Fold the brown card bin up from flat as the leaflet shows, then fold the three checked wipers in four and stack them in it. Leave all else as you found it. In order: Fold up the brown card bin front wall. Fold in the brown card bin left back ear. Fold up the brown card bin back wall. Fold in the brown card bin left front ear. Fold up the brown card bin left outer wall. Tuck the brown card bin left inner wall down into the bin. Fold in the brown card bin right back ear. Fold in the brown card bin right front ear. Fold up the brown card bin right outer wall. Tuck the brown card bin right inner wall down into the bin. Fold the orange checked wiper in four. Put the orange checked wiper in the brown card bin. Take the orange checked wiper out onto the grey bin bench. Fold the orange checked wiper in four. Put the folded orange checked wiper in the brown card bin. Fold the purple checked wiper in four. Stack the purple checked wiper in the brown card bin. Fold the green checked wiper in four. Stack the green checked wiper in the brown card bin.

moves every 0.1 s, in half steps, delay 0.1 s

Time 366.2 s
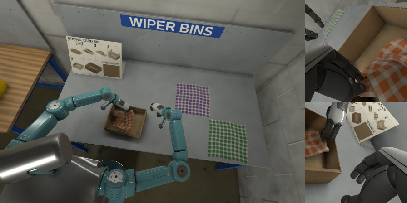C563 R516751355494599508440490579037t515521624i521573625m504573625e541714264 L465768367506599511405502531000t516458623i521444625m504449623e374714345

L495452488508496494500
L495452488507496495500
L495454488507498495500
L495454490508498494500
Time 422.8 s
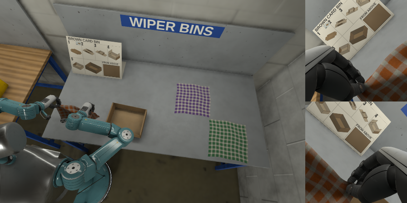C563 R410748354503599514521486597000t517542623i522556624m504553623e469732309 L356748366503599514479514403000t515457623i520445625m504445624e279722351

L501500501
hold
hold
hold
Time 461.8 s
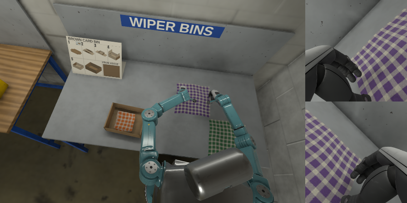C563 R626777397500600502513498599036t515521625i521573626m504573625e644731302 L569778404500600502486502401037t515479624i521427625m504427625e508722334

R499530501 L500528503499498501500
R500524500 L500524500
R500518500 L501518499500500500500
R500512500 L500512500
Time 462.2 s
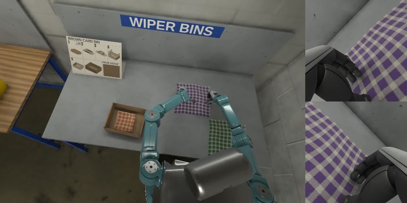C563 R626784397500600500513500599036t515521625i521573626m504573625e641732302 L569783404500600500487500401037t515479624i521427625m504427625e511724333

hold
hold
hold
hold
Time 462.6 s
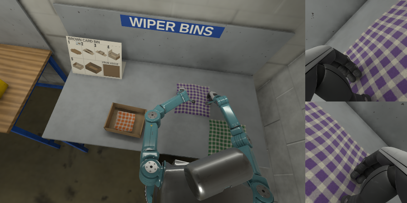C563 R626784397500600500513500599036t515521625i521573626m504573625e641732302 L570784404500600501487501401037t515479624i521427625m504427625e511725333

hold
R500502500 L500504500
R500506500 L500506500
R500508500 L500506500
R500508500 L500506500
R500510500 L500508500
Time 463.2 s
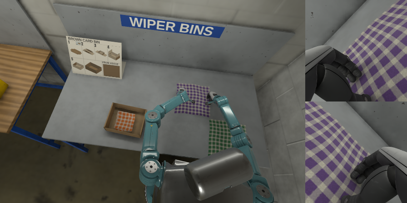C563 R626785397500600500513500599036t515521625i521572625m504573625e640732302 L569785404500600501487501401037t515479624i521427625m504427625e511725333

L500510500
Lt501500500
Ri500501500m501500500 Lm500499500
hold
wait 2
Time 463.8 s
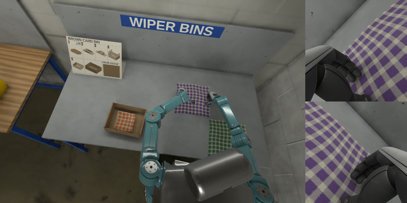C563 R626785397500600500513500599037t515521624i521573625m505573625e640732302 L569785404500600501487501401037t515479624i521427625m504427625e511725333

Rt500503500i500499500 Lt501497500i500502500m500501500
Rt501508499i500495499m500498500 Lt501490499i500506499m500503500
Rt501514497i500491498m500496499 L500508500497500500500t502483497i499511498m500505499
Rt502521495i499487497m500493498 Lt502479495i499513497m500507499
Rt502518495i499489497m500493498 L500508500t502483495i499511497m500507498
Rt501512496i500492498m500494499 L500508500i500509498m500506499
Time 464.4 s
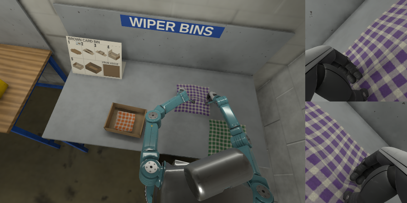C563 R626786397500600500513500599014t516536621i521563623m505567623e640732302 L570786405500600500487500401011t516462621i520438623m504434623e512725333

R501506499t500506498i500494499m500496500 Lt500496499i500505499m500503500
R501506499t500501501i500497501 Lt499502501i500501500m500500501
R501508499497500500500t499497502i500499501m500500501 L500508500t499504502i500499501m500499502
R501510499t499496502i500501501 Lt499506503i500498502
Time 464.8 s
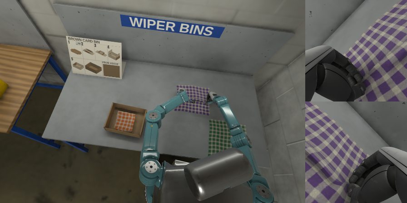C563 R626786397500600501512499599003t517542620i521559623m505562623e640732302 L570786405500600500487500401004t517459620i520442622m504438623e512725333

Rt499495502m499500501 Lt499506502i501497502
Rt499495502i500502501 L499510499t499505502
Rm500500501
Rt500494502i500504502m500502502 Lt500505502i500496502m500498502
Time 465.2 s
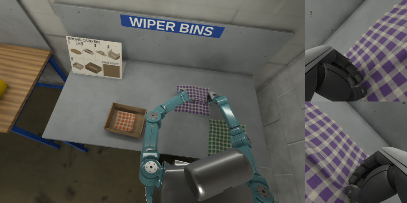C563 R626786397500600500512500599007t516538622i521558623m504562624e640732302 L570786405500600500487500401009t516464623i521441624m504439623e512725333

R501512499t499492502m500501502 Lt500503501m500497501
Rt499492503i501505502 Lt500499500i500499501m500499501
Rt500495501i501503501 L500512500t501492498i500503499m500501500
R501512499t501505499i500498499m500499500 L500510500t501486495i500507497m500504499
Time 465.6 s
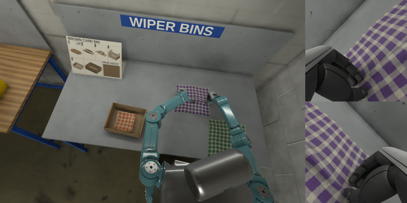C563 R626785397500600500512500599013t515534624i521561625m504562625e640731302 L570786404500600500487500401010t515465623i521441624m504438624e512725333

Rt501513496i500492497m500497498 Lt501486495i500507497m500504499
Rt502516495i499490497m500496498 Lt501491497
Rt501515495i499491497m500496499 L499508499t501490496i499507498m500502500
L499510499t501489496
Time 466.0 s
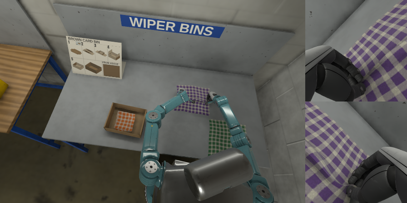C563 R626786397500600500512500599002t516541622i521556623m504560623e640732302 L570786404500600500487500401001t516458621i521443623m504441623e512725333

Rt501512495i500492497m500496499 Li499508498m500503500
R501510499t502512495
Lt501488495i500509497m500503499
R501512499 L497510500t501487495m500503499
Rt501513495i499491497 Li500509497
hold
Rm500496499 Li499510497
